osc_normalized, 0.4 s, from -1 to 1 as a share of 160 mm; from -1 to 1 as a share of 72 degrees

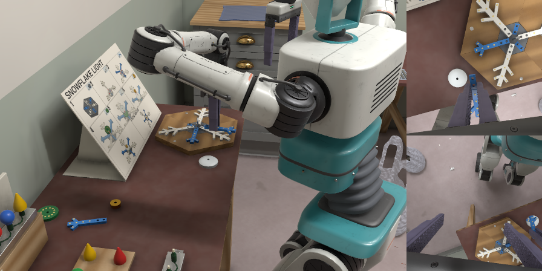R 317 -196 1072, 0 0 -100, 0 100 0, 128. L 380 52 907, -1 0 -100, 38 -93 0, 13. Base. Camera -301 938 1529, 55 -67 -51, -77 -63 0

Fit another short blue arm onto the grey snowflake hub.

[0.000, 0.000, 0.000, 0.000, 0.000, 0.000, -1.00, 0.413, -0.480, 0.083, -0.001, 0.005, 0.295, 1.00, 0.000, 0.000, 0.000]
